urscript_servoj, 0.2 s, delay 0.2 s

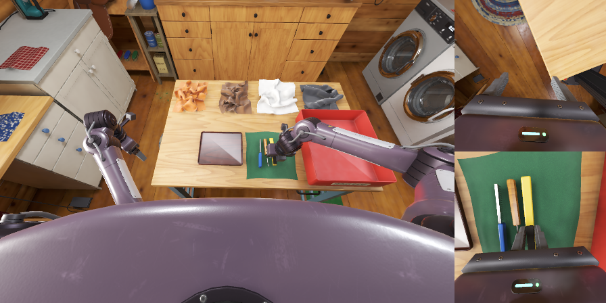R joints 50 51 -83 96 -55 -33 122, 452 -225 31, 21 0 -98, 0 -100 0, 18. L joints 6 -2 32 101 -18 -106 -46, 429 394 114, -1 0 -100, -54 -84 0, 92. Torso joints 845. Base. Head 0 63. Camera 118 0 736, 45 0 -89, 0 -100 0
servoj([0.8660, 0.8873, -1.4476, 1.6678, -0.9526, -0.5830, 2.1242]) # right
rq_move(212) # right
servoj([0.1120, -0.0341, 0.5592, 1.7565, -0.3217, -1.8505, -0.8097]) # left
rq_move(42) # left
set_torso([0.845])
set_base([0.000, 0.000, 0.0000])
set_head([-0.0006, 1.0995])

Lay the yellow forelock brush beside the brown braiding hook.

servoj([0.8653, 0.8695, -1.4869, 1.6320, -0.9003, -0.5766, 2.1013]) # right
rq_move(218) # right
servoj([0.1113, -0.0341, 0.5593, 1.7555, -0.3219, -1.8488, -0.8097]) # left
set_base([0.000, 0.000, 0.0005])
set_head([0.0004, 1.0993])
